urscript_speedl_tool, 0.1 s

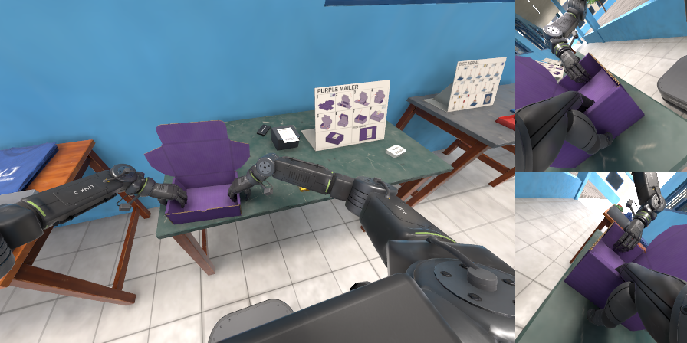R -67 572 376, -5 100 -1, -99 -6 -9, 31, tips 12 17 104, 18 61 106, 4 61 105, -11 61 102, -23 63 92. L -305 567 341, 5 100 1, -98 6 -19, 22, tips 13 -25 103, 18 -59 105, 3 -60 105, -11 -63 102, -23 -58 92. Base. Camera 1374, 0 74 67, 100 0 0

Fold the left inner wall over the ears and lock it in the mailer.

speedl(in_tool([0.002, 0.003, 0.001, 0.00, 0.00, 0.00]), a=5) # right
rq_move(158) # right
set_thumb([0.000, 0.000, 0.000]) # right
set_index([0.000, 0.000, 0.000]) # right
set_middle([0.000, 0.000, 0.000]) # right
set_ring([0.000, 0.000, 0.000]) # right
set_little([0.000, 0.000, 0.000]) # right
speedl(in_tool([0.003, 0.002, -0.002, 0.00, 0.00, 0.00]), a=5) # left
rq_move(235) # left
set_thumb([0.000, -0.017, -0.009]) # left
set_index([-0.005, 0.018, -0.008]) # left
set_middle([0.000, 0.011, -0.004]) # left
set_ring([0.000, 0.015, 0.000]) # left
set_little([0.000, 0.000, 0.000]) # left
set_base([0.000, 0.000, 0.00])
